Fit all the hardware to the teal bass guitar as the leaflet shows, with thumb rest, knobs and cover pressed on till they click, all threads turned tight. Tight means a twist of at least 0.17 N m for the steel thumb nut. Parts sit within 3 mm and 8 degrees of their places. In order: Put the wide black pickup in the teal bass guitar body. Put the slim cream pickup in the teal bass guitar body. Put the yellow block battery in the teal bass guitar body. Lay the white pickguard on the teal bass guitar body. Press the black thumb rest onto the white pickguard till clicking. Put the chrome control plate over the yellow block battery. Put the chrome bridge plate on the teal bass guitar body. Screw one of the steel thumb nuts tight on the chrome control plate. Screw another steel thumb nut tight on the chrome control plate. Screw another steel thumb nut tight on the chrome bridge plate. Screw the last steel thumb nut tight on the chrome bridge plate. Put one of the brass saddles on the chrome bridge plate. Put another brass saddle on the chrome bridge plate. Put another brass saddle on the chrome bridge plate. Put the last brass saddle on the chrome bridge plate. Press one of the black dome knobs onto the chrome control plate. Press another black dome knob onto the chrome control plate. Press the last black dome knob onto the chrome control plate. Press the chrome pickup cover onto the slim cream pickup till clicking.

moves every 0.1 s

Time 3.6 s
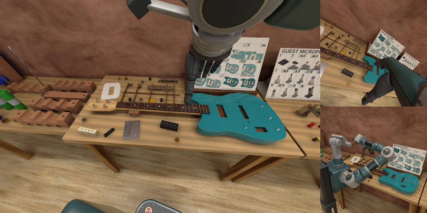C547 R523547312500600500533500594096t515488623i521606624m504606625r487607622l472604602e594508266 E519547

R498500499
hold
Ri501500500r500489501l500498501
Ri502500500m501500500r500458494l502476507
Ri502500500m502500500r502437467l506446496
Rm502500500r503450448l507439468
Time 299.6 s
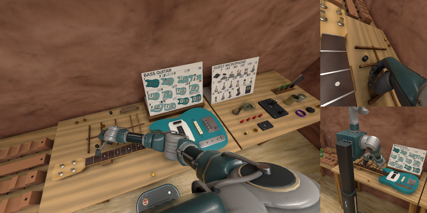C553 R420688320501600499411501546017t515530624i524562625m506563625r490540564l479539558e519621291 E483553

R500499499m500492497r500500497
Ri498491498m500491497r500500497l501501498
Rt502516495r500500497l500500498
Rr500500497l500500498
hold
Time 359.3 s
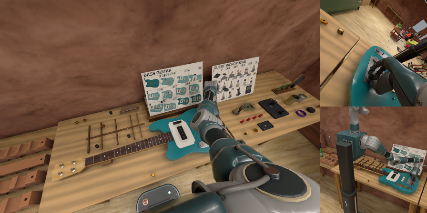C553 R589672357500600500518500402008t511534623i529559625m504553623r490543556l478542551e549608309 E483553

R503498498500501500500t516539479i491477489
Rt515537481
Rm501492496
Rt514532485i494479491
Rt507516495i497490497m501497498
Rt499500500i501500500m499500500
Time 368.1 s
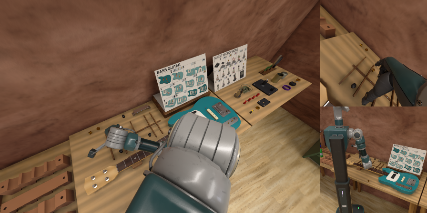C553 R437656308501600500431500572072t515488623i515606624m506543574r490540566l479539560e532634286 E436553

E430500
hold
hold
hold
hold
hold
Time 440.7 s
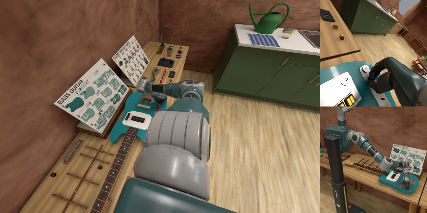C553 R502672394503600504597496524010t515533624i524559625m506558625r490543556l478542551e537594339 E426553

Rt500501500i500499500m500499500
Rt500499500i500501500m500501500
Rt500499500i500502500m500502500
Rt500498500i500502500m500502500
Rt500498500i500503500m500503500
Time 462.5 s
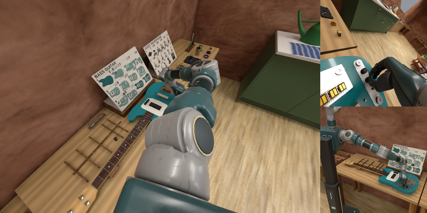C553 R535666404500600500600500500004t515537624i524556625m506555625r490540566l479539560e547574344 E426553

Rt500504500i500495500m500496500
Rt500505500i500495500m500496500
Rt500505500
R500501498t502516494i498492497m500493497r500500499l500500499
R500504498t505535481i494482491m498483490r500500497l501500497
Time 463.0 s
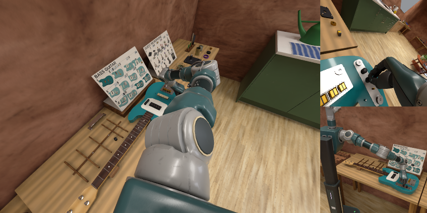C553 R535667404500600500600500500000t515542624i524551625m506551625r490540566l479539559e546574344 E426553

R500507498t506540474i493479489m498480487
R500509498t504531482i494483492m498485491r500500497l501501497
R501512497t507541469i492478487m497479485r500500497l501501497
R502515497t508542467i491477486m498478484r500500497
R502516496t508540471i492478487m498479486r500500497l500500498e495510499
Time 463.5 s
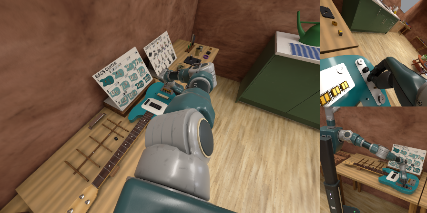C553 R534668407500600501600500500000t515549621i524548625m506548623r490540561l480540555e545577346 E426553

Rt508538473m498480487r500500497l500500498
Rt506533478i494482490m499483489l500500498
Rt505529482i494484491m499485491r500501498l500501499
Rt506530481
R504511495t505529483i495485492r499502499
R504504496t505527485i495486493m499486492l500501499
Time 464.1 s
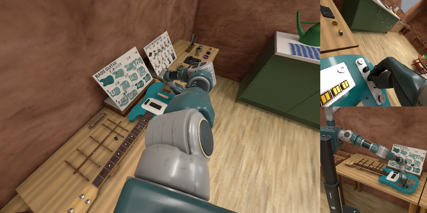C553 R534668407500600501600500500000t515550621i524547624m505548623r490541558l479541552e544576347 E426553

R505499496t504523487i496488494m499489493l500501500
R506495496t502508496i499498498m500498498r500499502l501499502
R505494494t501494501i502505500m500505501r500498507l501498506
Rt501483503i502513501m500514502r500499505l501498506
Rt500476503i501516501m501518502
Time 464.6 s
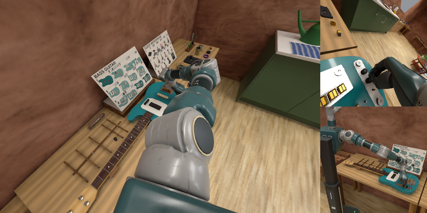C553 R535667404500600500600500500000t516548621i524555625m506552624r490540563l479539557e546573344 E426553

R500498498i501512500r500500502l500500502
Ri500506499r500500502l500500502
Ri500502500r500500502
Rr500500502
hold
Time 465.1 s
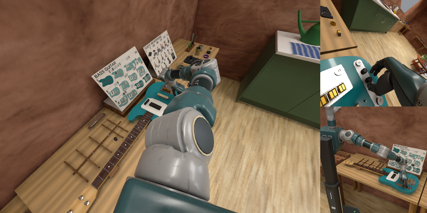C553 R535667404500600500600500500027t515526624i524568626m506568626r490541566l479539560e546573344 E426553

R500501498
R500507498
R500510498t500505500i500494500m500494500
R500510498t500511500
R500506498i500493500m500494500
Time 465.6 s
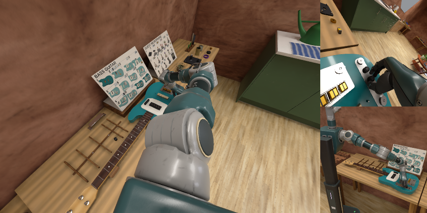C553 R535671404500600500600500499019t515530624i524564626m506563626r490540566l479539560e545576344 E426553

Rt500499500i500494500m500494500
Rt500502499i499498499m500498499r500500499l500500499
Rt501508497i499496498m500496498r500500497l500500497
R500498498t501516495i499495498m499496497
R500497498t501512496i499497499r500500497l501500497
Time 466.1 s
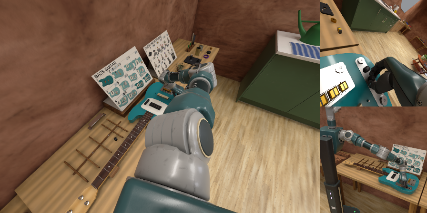C553 R535671404500600500600500500012t515533624i524559625m506560625r490540563l478539557e545577344 E426553

R501496498t501511497i499496499m500496498r500500497l501501497
Rt501512496i499495498m500495498
Rt501513496i499494498m500494498r500500497l500501498
Rt501514496l500500498
Ri499494498r500501497l500500498
Rt501507498i500497499m500497499r500500499l500500499
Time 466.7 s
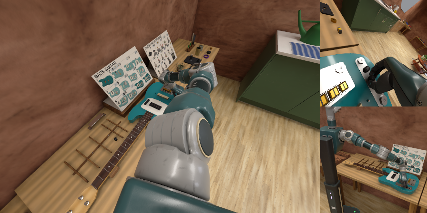C553 R535671404500600500600500499012t515533624i524559625m506560625r490540559l479540554e545576343 E426553

R501498498t500500499i500501500m500500499r500500502l500500501
R501499498t500499500m500501500r500500502
Rt500499500i500502500m500502500
R501493498t500499500i500503500m500503500
R502483498t500498500i500503500m500503500
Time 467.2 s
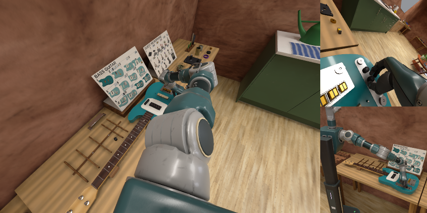C553 R535670404500600500600500499018t515529624i524561625m506562625r490541560l478540554e545576344 E426553

R490477500500496500500t500496500i500506500m500506500r500500501l501500501e500481505
R470478504500488500500t500494500i500508500m500508500r500500502l500500502e490483509
R452482506500481500500r500499504l500500503e480487512
R445488505500478500500r500500504l500500502
R442493503500476500500i500502500r500500502l500500502
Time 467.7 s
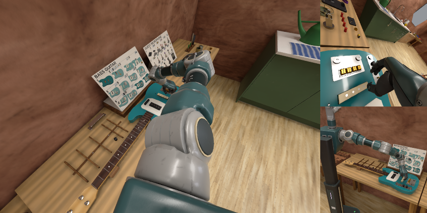C553 R515661407501600500596500528032t515523624i524570625m506571625r490540564l478540557e540568348 E426553

R441496501500474500500r500500502
R439497498500472500500
R440498494500471501500l500499501
R442499490500471501500l501499502
R446499487500472501500l501499501
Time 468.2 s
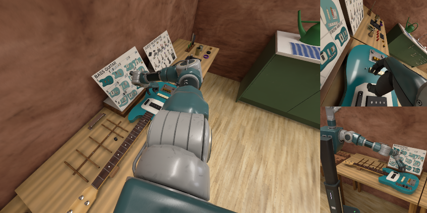C553 R487660406501600500573499568033t515523624i524571625m506571625r490540566l478539559e532576349 E426553

R449500484500472501500
R452499480500472501500
R455499476500472500500
R458499473500472501500
R460500470500472501500
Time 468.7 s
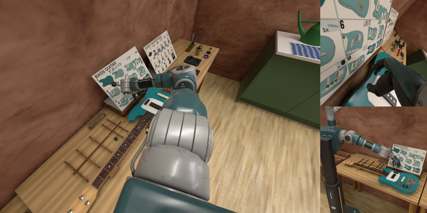C553 R460661394501600500524500597033t515523624i524571625m506571625r490540566l479539559e528582348 E426553

R463499467500472501500
R465499463500472501500
R469500459500472500500
R471502455500472500500
R474504451500472501500
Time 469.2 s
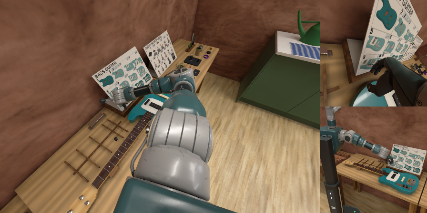C553 R443661375502600500477500597033t515523624i524571625m506571625r490540566l479539559e527585347 E426553

R476505448500472501500e499504499
R479508444500472501500
R482511442499472501500
R486516439499473500500
R488520440500474500500
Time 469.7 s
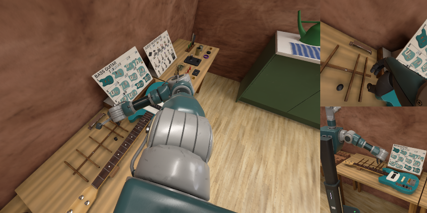C553 R432668342501600500429501570033t515523624i524571625m506571625r490540566l479539559e525591345 E426553

R491525444500477501500
R494527453500482501500
R498526470500489500500
R499520486500495500500
R500511495
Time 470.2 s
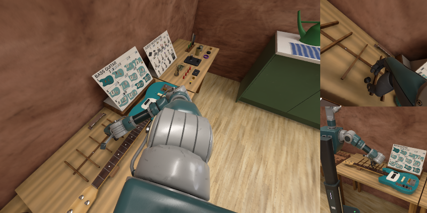C553 R429680326501600501414500552033t515523624i524571625m506571625r490540566l479539559e523602338 E426553

hold
hold
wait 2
R501499500
hold
R501500500
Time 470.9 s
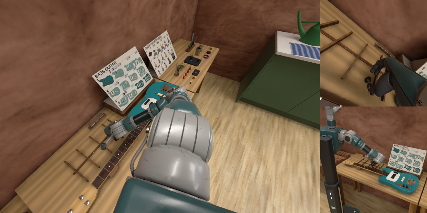C553 R429681326501600501414500552033t515523624i524571625m506571625r490540566l479539559e523602338 E426553

hold
hold
R501507499e498499501
R501514499500499500500t500502500i500499500m500498500e497503498
R500514499t500508500i500493500m500492500
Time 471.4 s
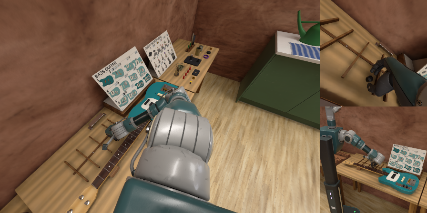C553 R429684326501600501414500551032t515523624i524571625m506570625r490540566l479539559e523603338 E426553

R500511498t500511500i500490500m500489500
R501506499t500510500i500489500m500489500
Rt500502500i499500500m500499500
Rt501506498i499498499m500498499r500500498l500500499
Rt502512495i499496498m500496497r500500497l500500497
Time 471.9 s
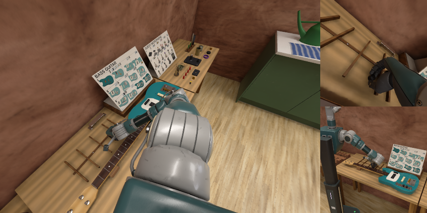C553 R430687326501600500414500551014t515533624i523563625m506561625r490540566l479539559e522605336 E426553

Rt502513495i499493498m500494497
Rt501512496i499492498m500493497r500500497l501501497
R500498499t500511497r500500497
R500492499r500500497l501501498
R500485500500501500500m499495498r500500497l500500498
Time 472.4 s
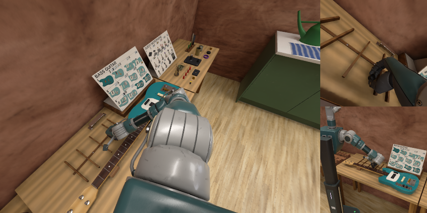C553 R429685326501600500414500551011t515535623i524561625m507560624r491540560l479540555e523604337 E426553

R501478508500504500500
R503474518500508500500i499494498r500501497l500500498
R505473534500515500500
R508475546500521500500
R510479552500525500500t501512496i499493498m500494498r499501499l500501499
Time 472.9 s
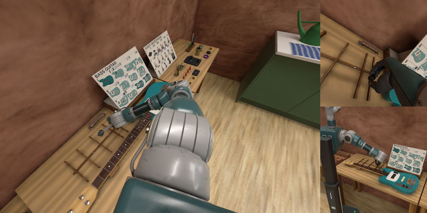C553 R432672343500600500430500571011t515535623i524561625m506560624r491541557l479540552e525596342 E426553

R513483551500527500500e501485508
R515487549500527499500
R516489547501527499500r500501499l500501499
R518492543501526500500
R520493540501526500500
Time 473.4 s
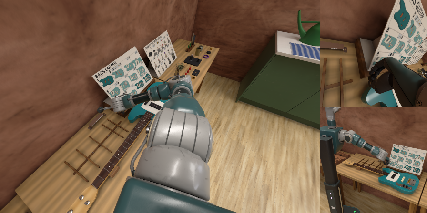C553 R440666368500600500472500596011t515535623i524561625m506559625r490542556l478542551e526591344 E426553

R522494538500527500500
R523495536500527499500
R525496533501526499500e497498502
R527497530501526500500
R530498528501527500500
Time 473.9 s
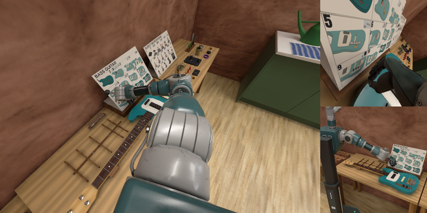C553 R453664387500600500522500598010t515535623i524561625m506559625r490542556l478542551e525590345 E426553

R532499524500527499500
R533499521500526499500
R535499519501526500500
R538499516501527500500
R539499514500527499500
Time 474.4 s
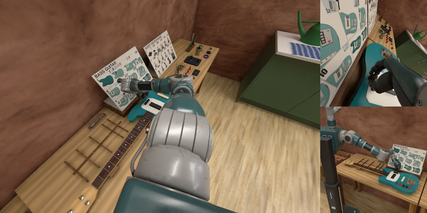C553 R471664398500600500566500575010t515535623i524561625m506559625r490542556l478542551e526591344 E426553

R541499511500527499500
R543499508500526499500
R545499506501526500500
R547499503501527500500e511494500
R549499500500527500500
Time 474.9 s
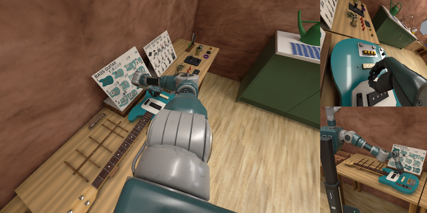C553 R494664402500600501594499535010t515535623i524561625m506559625r490542556l478542551e531589344 E426553

R550498498500527500500
R553499494500527499500
R555499492500526499500
R554499489500525499500
R550500488500523500500
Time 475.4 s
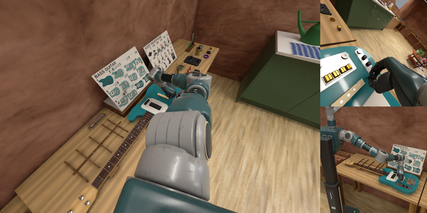C553 R522664399501600500599499487010t515535623i524561625m506559625r490542556l478542551e542586341 E426553

R538502489500517500500
R524502493500511499500
R510502496500505499500t500512497i498492498r500501500
R502500498
R500499498
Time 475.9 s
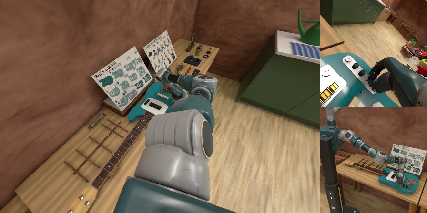C553 R531665397501600500596499473011t514534624i523561625m506559625r490543556l478542551e547587338 E426553

hold
hold
R499502498502500499500
R498504498503500498500
R498508497503500499500
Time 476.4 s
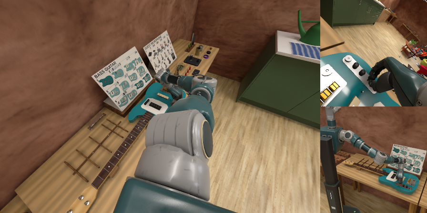C553 R530667397503600503596498473011t514534624i523561625m506559625r490543556l478542551e547588338 E426553

R499511498
R500513498500500500500e492505501
R500511499
R500506499
hold
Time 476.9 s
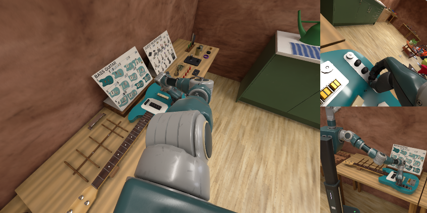C553 R530672397503600503596498473011t514534624i523561625m506559625r490543556l478542551e545590338 E426553

hold
Rt501509497i499495498m500496498
Rt500503499i500498499m500499499
Rt500499500i500501500m500501500
Rt500499500i500501500m500501500
Rt500498500i500502500m500502500
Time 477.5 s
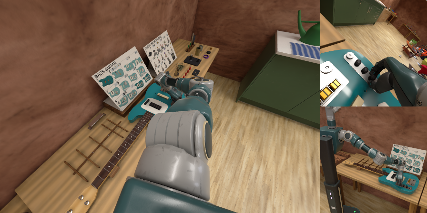C553 R530672398503600503596498473014t513533624i523562625m506561625r490543556l478542551e545590338 E426553

Rt500498500i500503500m500503500
Rt501495500i500505500m500505500r500499501l500499501
Ri500503500r500498504
Rt501497500m500503501l501498505
Rr500499507l500499503
